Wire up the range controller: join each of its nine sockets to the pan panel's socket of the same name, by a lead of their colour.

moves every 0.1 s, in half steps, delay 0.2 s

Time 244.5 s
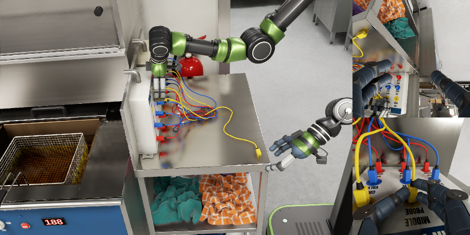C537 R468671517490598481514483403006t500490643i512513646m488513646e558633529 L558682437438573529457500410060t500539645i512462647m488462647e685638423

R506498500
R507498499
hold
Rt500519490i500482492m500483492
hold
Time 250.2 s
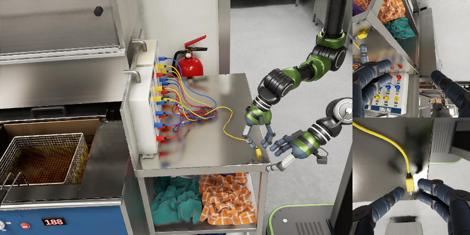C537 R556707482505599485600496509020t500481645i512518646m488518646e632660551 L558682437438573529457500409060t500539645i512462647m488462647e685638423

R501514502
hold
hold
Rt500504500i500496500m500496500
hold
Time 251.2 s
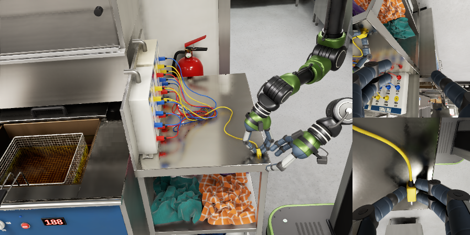C537 R556712482505599485600496509012t500485646i512514646m488514647e632660552 L558682437438573529457500409060t500539645i512462647m488462647e685638423

Rt500517492i500488495m500487494
Rt500526485i500481491m500479490
Rt500526485i500479490m500478490
Rt500522488i500482492m500481492
Rt500516492i500486494m500485494
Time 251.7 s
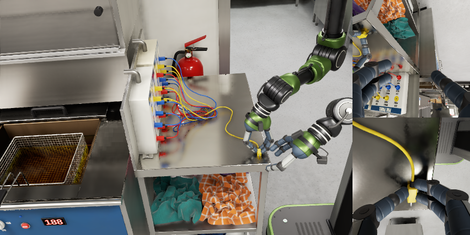C537 R556712482505599485600496509007t500489643i512512646m488513646e632660552 L558682437438573529457500409060t500539645i512462647m488462647e685638423

R500498500
R498486501
R498466504
R495432507500506500500
R492402509500516500500
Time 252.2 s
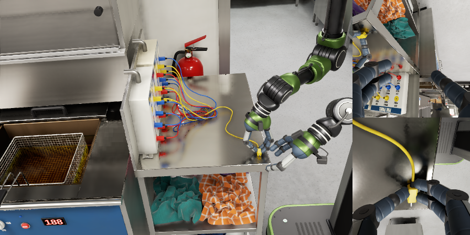C537 R556712482505599485600496509007t500489643i512512646m488513646e632660552 L558682437438573529457500410060t500539645i512462647m488462647e685638423

R482380513499538498500
R470370518496558495500t500517492i500485494m500483493
R453370520496572493500t500520489i500483492m500481491
R436378524496580493500t500522488i500481491m500479490
R416394526496582493500t500524487i500480491m500478490
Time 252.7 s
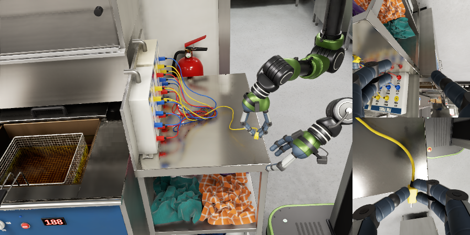C537 R552691484503598483599495488006t500490643i512512646m488513646e629661549 L558682437438573529457500409060t500539645i512462647m488462647e685638423

R399410530496582493500t500523487
R383432530496582493500m500478489
R373448531496582493500
R368466531496580495500t500520489i500483492m500480491
R363476529496578498500t500522488i500481491m500479490
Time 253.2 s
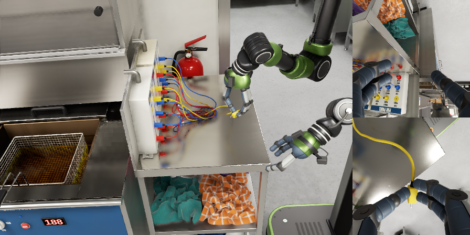C537 R534672489497598479577489437005t500490643i512512646m488514646e612660535 L558682437438573529457500409060t500539645i512462647m488462647e685637423

R363486529494576502500t500520489i500483492m500480491
R361492526493572504500t500517492i500486494m500483493
R354500524494564500500t500519490i500483492m500481491
R347506522498554494500t500522488i500481491m500478490
R350510520499536490500t500523487i500480490m500477489
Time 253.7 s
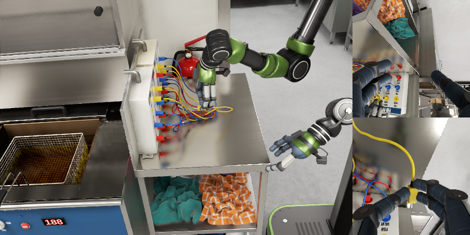C537 R503669495486597479530484406006t500490643i512512646m488514647e585650524 L558682437438573529457500409060t500539645i512462647m488462647e685637423

R363512516501522492500
R396510511
R429508507
R463504503
hold
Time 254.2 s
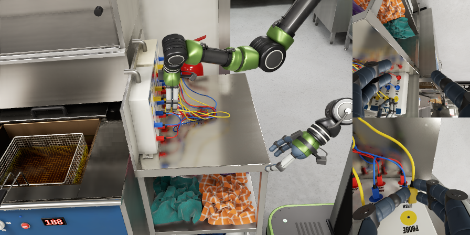C537 R478671498489598482513483402005t500490643i512512646m488514647e566638521 L557682437438573529458500409060t500539645i512462647m488462647e685637423

Rt500518491i500485493m500482492
Rt500515493i500487494m500484493
hold
hold
R500498503502498496500
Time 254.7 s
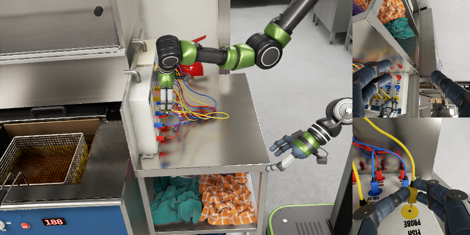C537 R475671498488598482513483402006t500490643i512512646m488514647e563635521 L558682437438573529457500410060t500539645i512462647m488462647e685637423

R497500505504494489500
R491498505504492486500
R486500505
R481498503
R479498503
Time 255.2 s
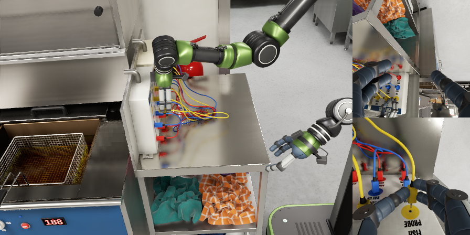C537 R474672499494598483515484402006t500490643i512512646m488514647e560632520 L558682437438573529457500409060t500539645i512462647m488462647e685637423

R477496501498500501500
R474498501498500504500
R474498501t500517491i500485493m500483492
R472498501t500520490i500483492m500481491
R472498501t500522488i500481491m500478490
